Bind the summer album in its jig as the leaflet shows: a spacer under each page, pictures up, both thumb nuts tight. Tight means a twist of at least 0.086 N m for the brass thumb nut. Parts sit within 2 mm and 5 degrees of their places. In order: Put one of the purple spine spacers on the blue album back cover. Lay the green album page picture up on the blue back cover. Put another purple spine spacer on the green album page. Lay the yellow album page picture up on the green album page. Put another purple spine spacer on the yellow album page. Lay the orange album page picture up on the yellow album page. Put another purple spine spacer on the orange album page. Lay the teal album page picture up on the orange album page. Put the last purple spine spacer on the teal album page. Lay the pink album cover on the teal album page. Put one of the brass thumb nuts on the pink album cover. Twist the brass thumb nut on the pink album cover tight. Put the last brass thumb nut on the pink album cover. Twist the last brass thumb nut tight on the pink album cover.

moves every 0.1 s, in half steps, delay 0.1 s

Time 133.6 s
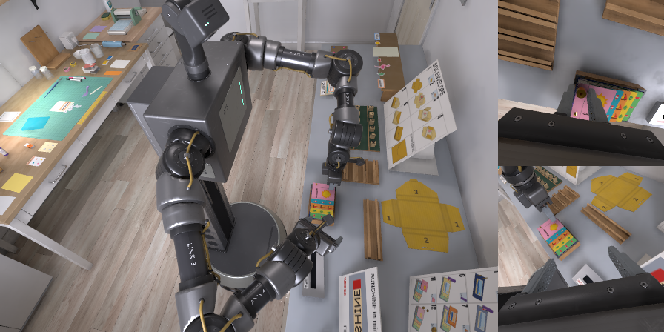C552 R537715349547571553574500433098e463657266 L554740405500600500490500400025e563645459

L499498498499384498500e501490497
L497500499500384500500
L500500500500382500500e500498500
L501502502500382500500e500500500
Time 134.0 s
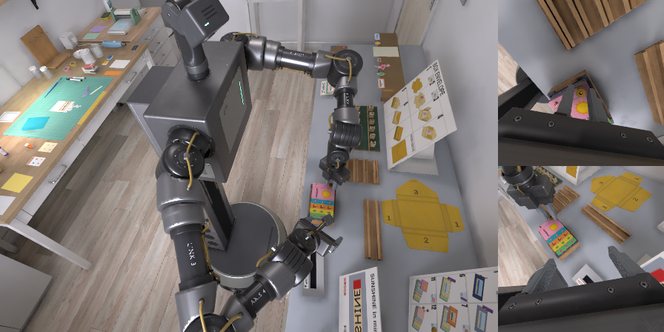C552 R537715348547571553574500433098e463657266 L553740405500600500566500424025e563645459

L503498501500384500500e501496502
L498500501500384500500e500498500
L498500501500384500500
L499500498500384500500e500498500
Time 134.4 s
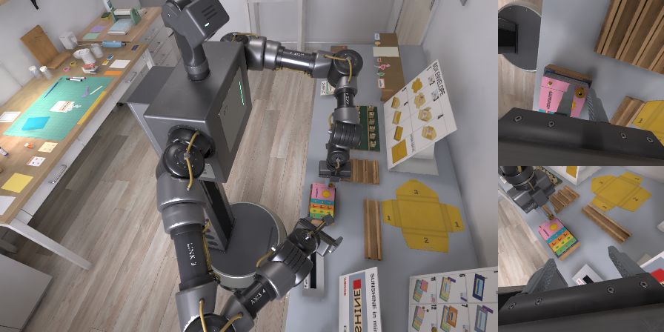C552 R537715349547571553574500433098e463657266 L554740406500600500600500497025e563645459

L500500500498384501500e501498502
L500498500500384500500
L498500501500392500485
L500500500500432500500
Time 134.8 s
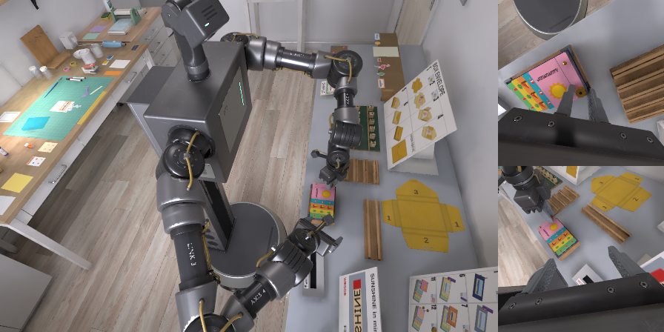C552 R537715349547571553574500433098e463657266 L553740405500600500571500570025e563646460

L501500502500488500500
L501500502500548500500
L501500502500590500500e503474493
L500500500500612500500
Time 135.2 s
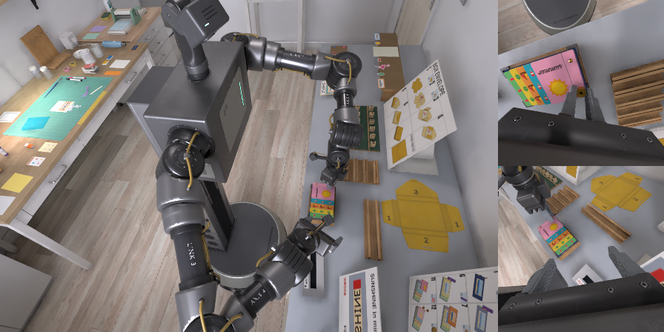C552 R537715349547571553574500433098e463657266 L554740405500600500573500568016e562648460

L500500500500616500494
L500500500500616500500
L500500500502616499500e499472487
L501500502502616499500
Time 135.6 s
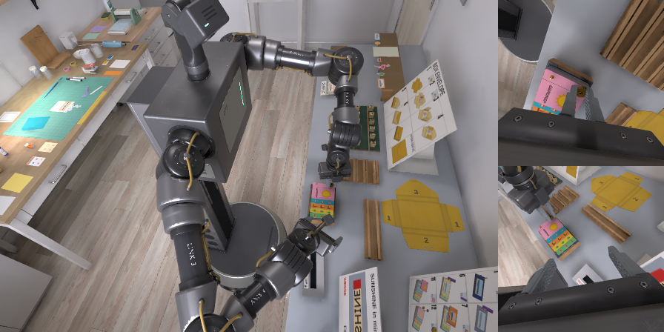C552 R537715349547571553574500433098e463657266 L553740405500600500600500495016e563643458

L501500502500616500500e499468487
L501500502500614500500
L501500502499614498500
L503500501499614498500e497468481
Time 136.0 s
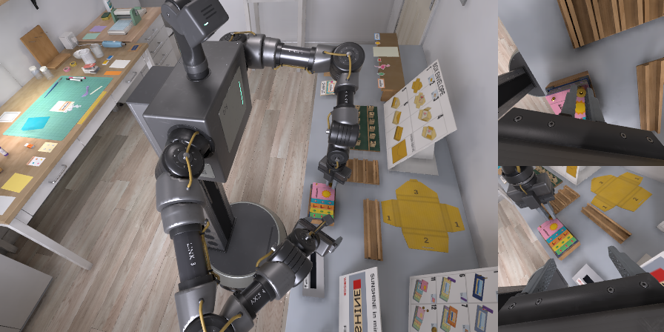C552 R537715349547571553574500433098e463657266 L553740405500600500565500424016e562637456

L503500501502614499500
L502500499502616499500e497482483
L502500499501616497500
L502500499500614500500e501498497
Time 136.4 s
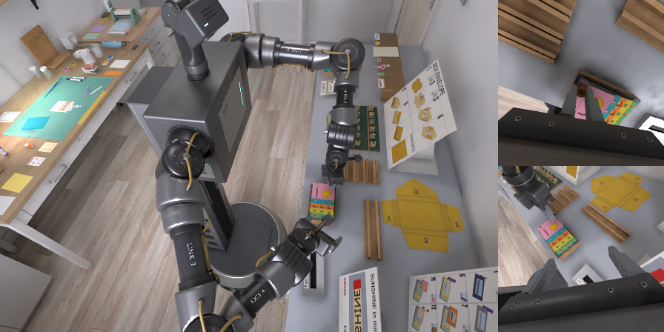C552 R537715349547571553574500433098e463657266 L553740406500600500491500400016e562632452

L502500499500616500500e500502500
L502500499500616500500e501504502
L502502499499616498500e502498499
L502502499500614500500e501506502
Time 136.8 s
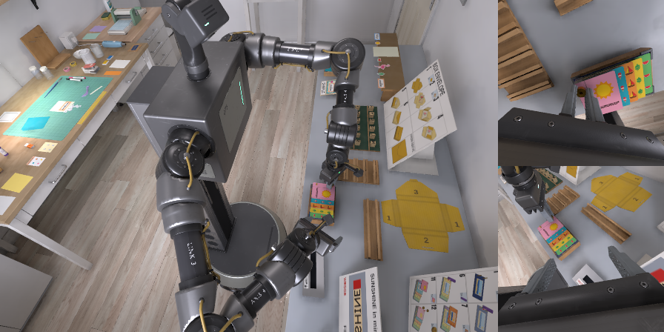C552 R537715349547571553574500433098e463657266 L553740406500600500421500438016e562631452

L502502499500616500500
L502500499500614500500e501502502
L502500499500616500500
L502502499500614500500e501506502
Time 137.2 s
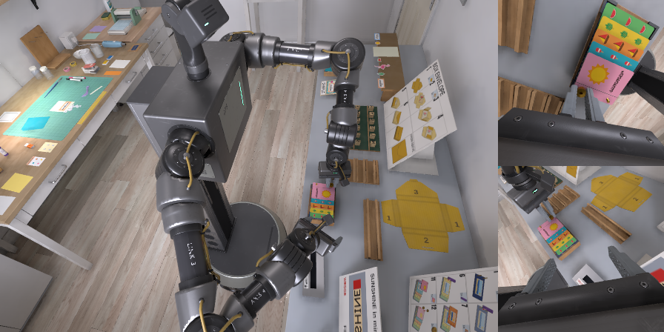C552 R537715349547571553574500433098e463657266 L553740406500600500401500514016e562631452

L501502497500614500500
Re500498500 L499502498500614500500e501506502
L499502498500618500500
L500502500500616500500
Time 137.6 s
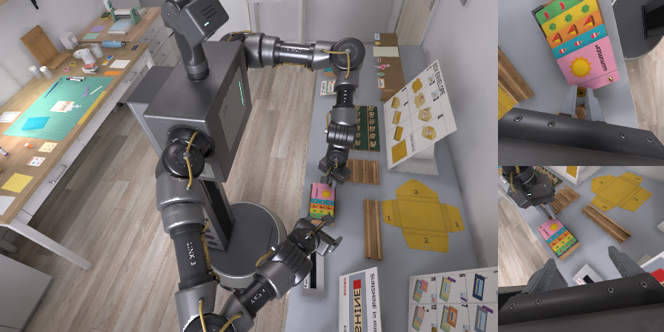C552 R537715349547571553574500433098e463657266 L553740406500600500442500581016e561631452

L500502500500608500514
L500502500500576500509
L500502500500540500500
L500502500500514500500
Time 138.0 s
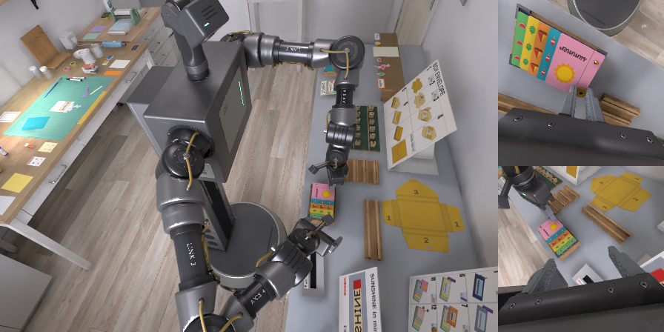C552 R537715348547571553574500433098e463657266 L554740405500600500501500600024e561627449

hold
hold
L498498501
hold
hold
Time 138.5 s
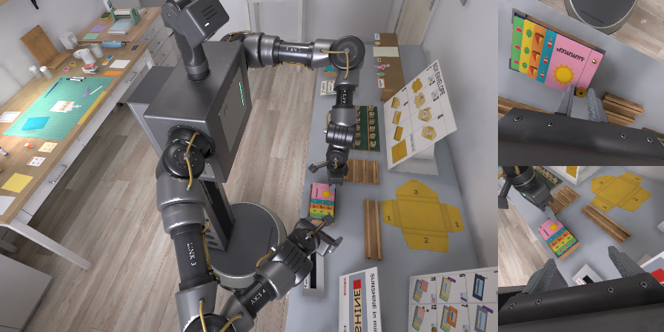C552 R537715349547571553574500433098e463657266 L553740405500600500505500600025e560627449

hold
L500500500500454500500
L500500500500408500500
L500500500500384500500
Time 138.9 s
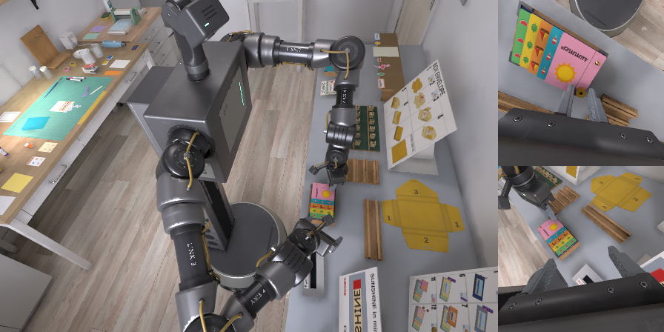C552 R537715348547571553574500433098e463657266 L553740405500600500485500599025e561628450

L501500502500382500500
L500500500500382500500
L500500500500382500500
L500500500500382500500
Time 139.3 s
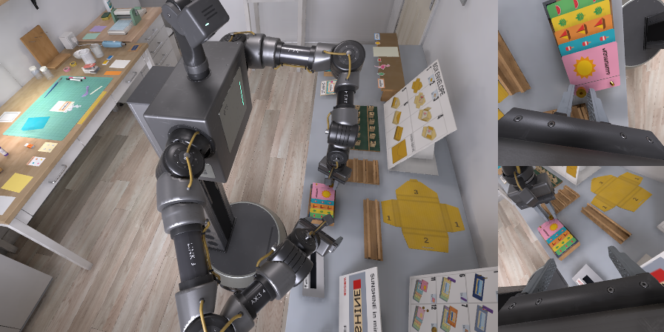C552 R537715349547571553574500433098e463657266 L554740405500600500417500556025e562634454

L500500500500382500500
L500500500500382500500
L500500500500384500500
L500500500500382500500
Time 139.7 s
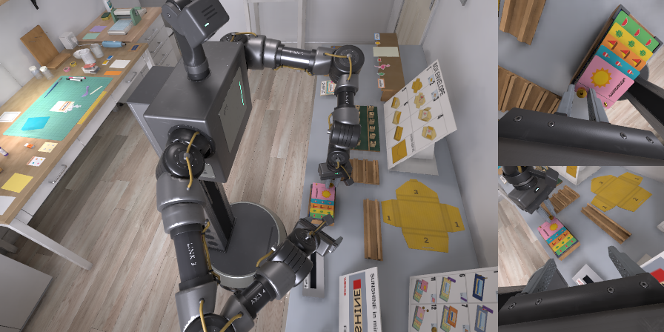C552 R537715349547571553574500433098e463657266 L554740405500600500403500478025e563640457

L500500500499382498500
L500500500501382497500e499518506
L500500500500382500500e500500500
L500500500500382500500
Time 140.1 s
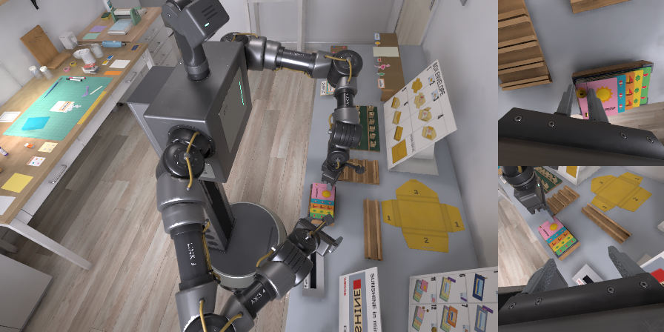C552 R537715349547571553574500433098e463657266 L554740405500600500450500413025e563646460

L500500500500380500500e500496496
L498500501500382500500
L500498500500384500500e501492497
L498500501500382500500e500500500
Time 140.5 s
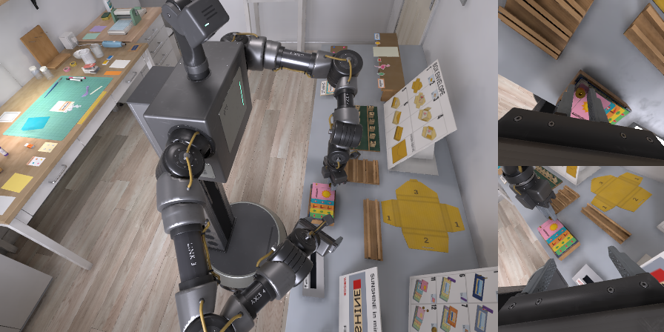C552 R537715348547571553574500433098e463657266 L554740405500600500530500405025e563646459

L500498500500382500500e501492497
L498500501500380500500e500500500
L500500500500382500500e499504498
L500500500500382500500e500498500
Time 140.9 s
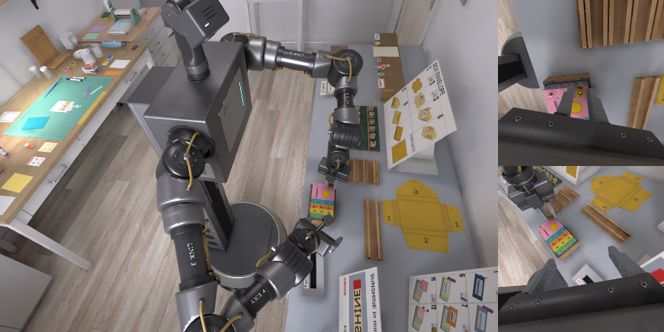C552 R537715349547571553574500433098e463657266 L554740405500600500590500457025e563645459

L500500500500382500500
L500500500500380500500e500498500
L500500500500382500500e500500500
L501498502500382500500
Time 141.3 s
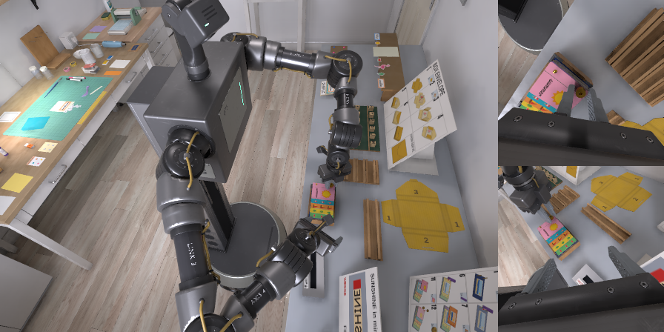C552 R537715349547571553574500433098e463657266 L554740405500600500592500538025e562646459

L498500501500392500485
L500500500500434500500
L500502500500486500500
L501502502500548500500
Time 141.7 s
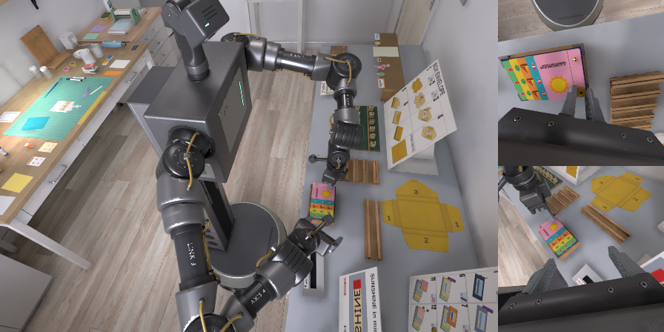C552 R537715349547571553574500433098e463657266 L554740405500600501555500584017e562649460

L501502502500590500500e502476492
L501502502500612500494
L501502502500616500500
L501502502500616500500
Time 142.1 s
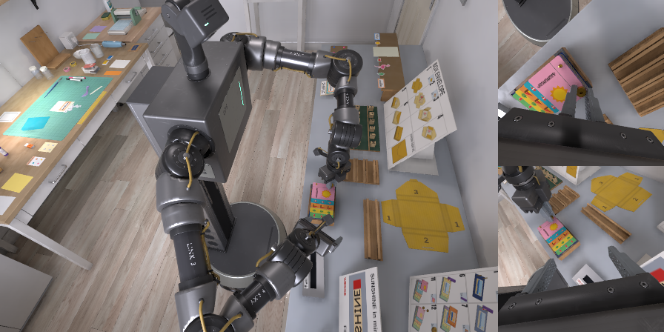C552 R537715348547571553574500433098e463657266 L553740405500600500593500538016e563645459

L501502502500614500500e500468486
L501502502500614500500
L501502502502614499500
L503502501502616499500
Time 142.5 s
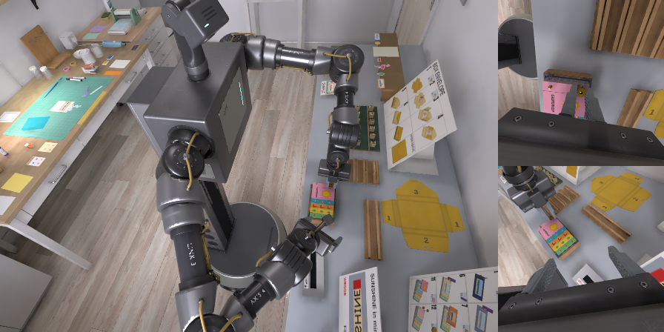C552 R537715349547571553574500433098e463657266 L553740405499600500592501460016e563640457

L503502501500616500500e496468482
L503502501500614500500
L503502501499614498500
L503502501499614498500
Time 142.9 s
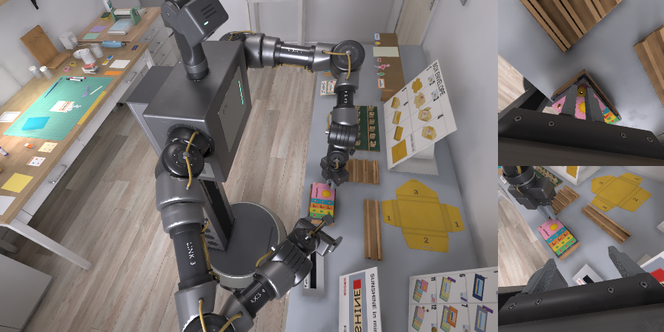C552 R537715349547571553574500433098e463656266 L553740405499600501535501406016e562634453

L504502500500614500500
L504502500500614500500e499486491
L504502500499614498500e500492496
L504502500499614498500e500500500
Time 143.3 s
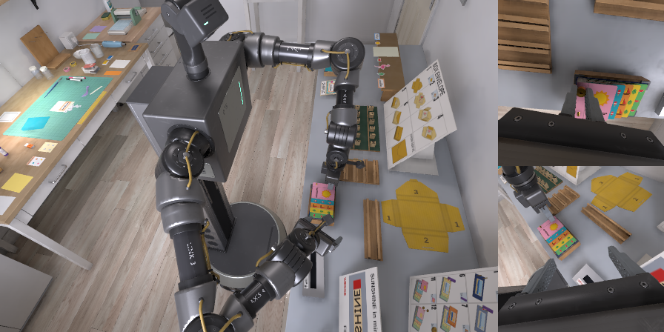C552 R537715349547571553574500433098e463656266 L553740406499600501458500409016e561630451

L503502498500616500500e502498499
L503502498500616500500e499504498
L502502499500616500500
L502502499499616498500e501502502
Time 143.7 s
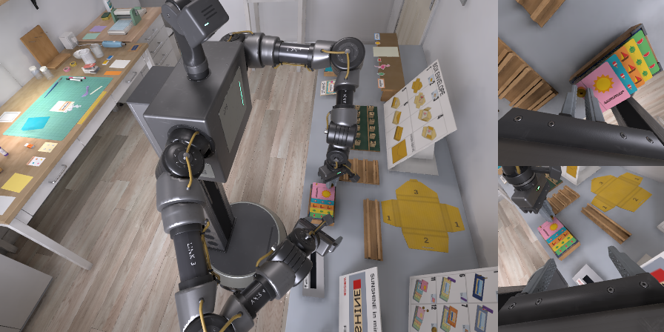C552 R537715349547571553574500433098e463657266 L553740406500600501406500466017e561630451

L500502500500616500500e503508505
L501502502500614500500
L501502502500608500492e499500498
L503500501500576500500
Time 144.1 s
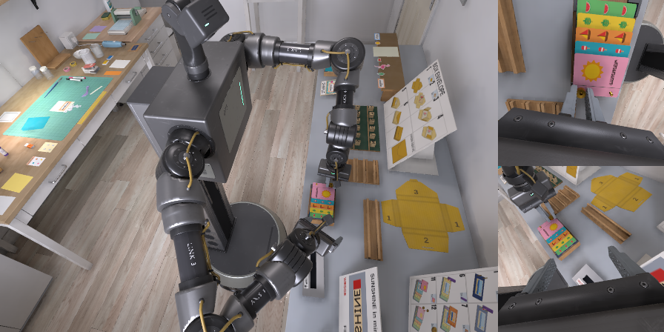C552 R537715349547571553574500433098e463657266 L553740405500600500410500544017e561630450

Re498502501 L503500501500540500500e503510508
hold
hold
hold
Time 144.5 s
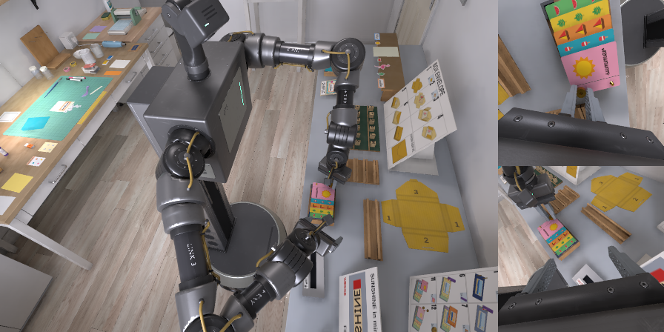C552 R537715349547571553574500433098e463657266 L553740406500600500425500566017e561630451

hold
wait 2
L502500499500526500500
L502500499500548500500
L502500499500540500500
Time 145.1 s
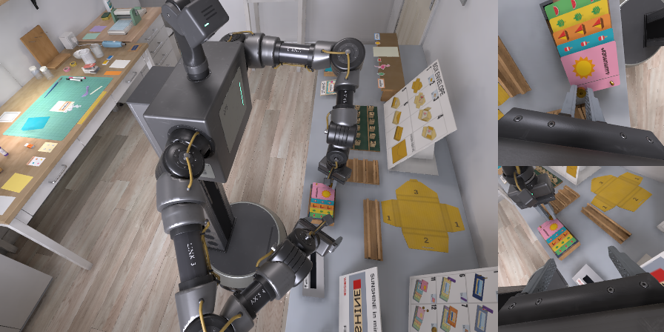C552 R537715349547571553574500433098e463657266 L553740406500600500428500570017e561630451

L502500499500518500500
hold
hold
L500500500499524498500e503502505
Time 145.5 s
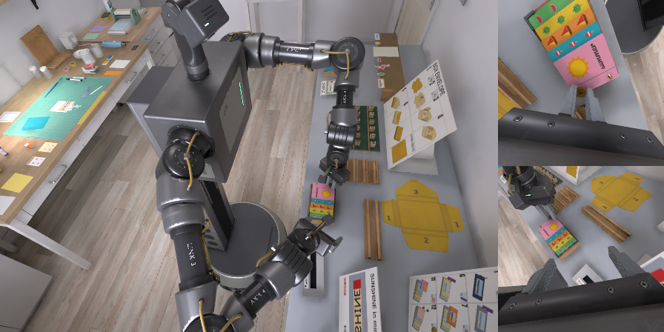C552 R537715349547571553574500433098e463657266 L554740406500600501442499582017e561629450

L500500500499546498500e501510506
L500500500500538500500
L500500500500516500500
L500500500500502500504
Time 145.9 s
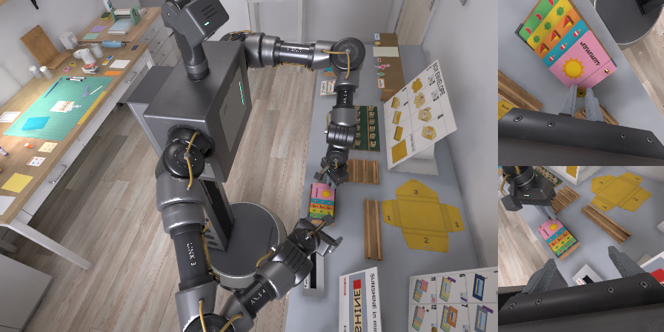C552 R537715349547571553574500433098e463657266 L554740406500600500461500592016e561630451

hold
hold
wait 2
L500500500500526500500
L500500500500546500500
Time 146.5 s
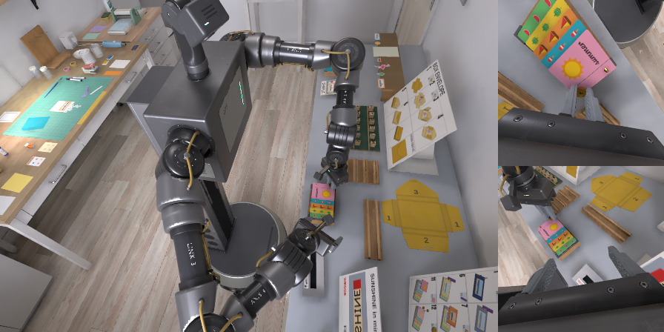C552 R537715349547571553574500433098e463657266 L554740405500600500462500592016e561630451

L500500500500538500500
L500500500500518500500
hold
hold
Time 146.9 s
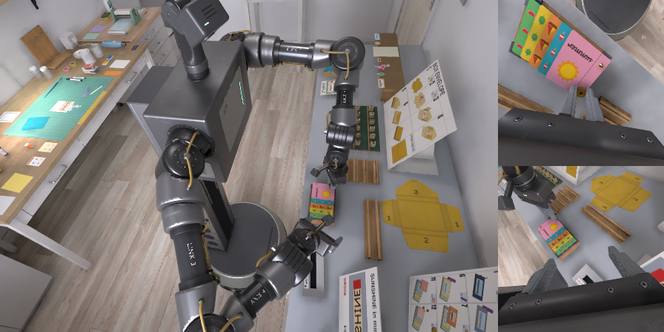C552 R537715349547571553574500433098e463657266 L554740405500600500483500599016e561629450

L500500500500500500518
hold
hold
hold
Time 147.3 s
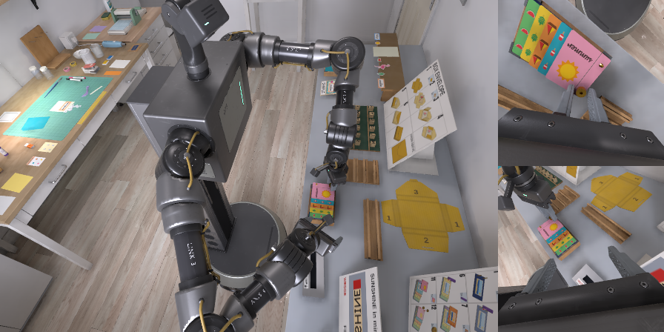C552 R537715349547571553574500433098e463657266 L554740405500600500483500599033e561629450

hold
hold
L500484500500488500500
L500468504500472500500
L505452523500446500500
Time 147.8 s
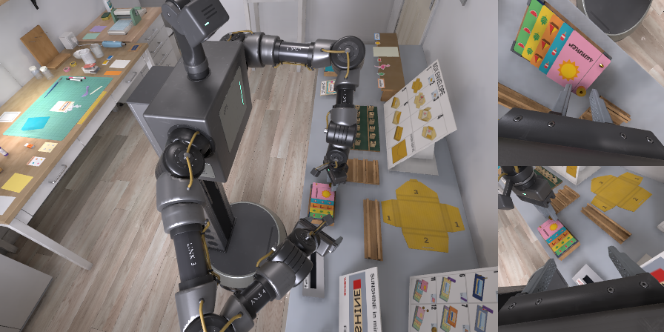C552 R537715349547571553574500433098e463657266 L554739405500600500478500598034e561628450

L509452549500426500500
L516466578500416500500
L520486599498414501500
L521500612499412503500
